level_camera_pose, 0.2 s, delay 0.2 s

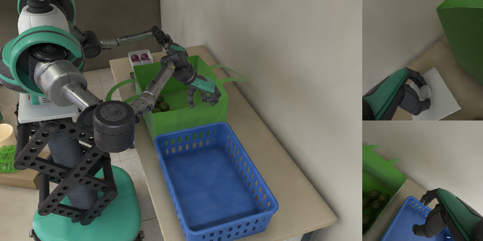R 71 718 908, 0 100 -1, 96 1 29, 58, tips 15 10 125, 24 83 125, 6 83 126, -10 41 66, -21 39 60. L -14 927 1491, -1 100 0, -95 -1 -31, 35, tips 15 -22 124, 24 -72 125, 6 -72 125, -10 -41 59, -21 -41 54. Base. Camera 990, 0 66 75, 100 0 0
R518679477500600499596501529058t500500500i500500500m500500500r500500500l500500500 L497732623499600500405499469035t500500500i500500500m500500500r500500500l500500500 B500500500

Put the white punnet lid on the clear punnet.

Ri500499500m500501500 L479724636499600500405499469020t501493498i499504499m500503499r500499498l500499497
